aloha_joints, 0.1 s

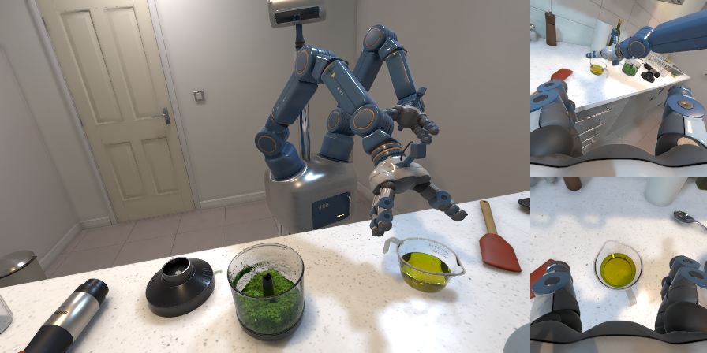R joints -40 47 -52 89 -19 7 130, 689 -195 110, 76 -21 -62, -27 -96 0, 115, tips 0 -72 116, 15 70 117, -15 70 117. L joints -5 5 -13 139 104 57 -41, 431 68 197, 59 -80 -7, -71 -56 42, 115, tips 0 72 116, 15 -71 117, -15 -71 117. Torso joints 109. Camera 959 -574 376, -87 33 -38, 39 92 -10
[-0.081, 0.095, -0.222, 2.431, 1.822, 0.994, -0.707, 1.00, 0.000, 0.072, 0.116, 0.015, -0.071, 0.117, -0.015, -0.071, 0.117, -0.697, 0.826, -0.899, 1.556, -0.326, 0.130, 2.263, 1.00, 0.000, -0.072, 0.116, 0.015, 0.070, 0.117, -0.015, 0.070, 0.117, 0.109]

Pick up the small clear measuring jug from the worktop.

[-0.081, 0.095, -0.222, 2.431, 1.822, 0.994, -0.707, 1.00, 0.000, 0.072, 0.116, 0.015, -0.071, 0.117, -0.015, -0.071, 0.117, -0.690, 0.836, -0.897, 1.554, -0.323, 0.122, 2.264, 1.00, 0.000, -0.070, 0.116, 0.015, 0.068, 0.117, -0.015, 0.068, 0.117, 0.109]
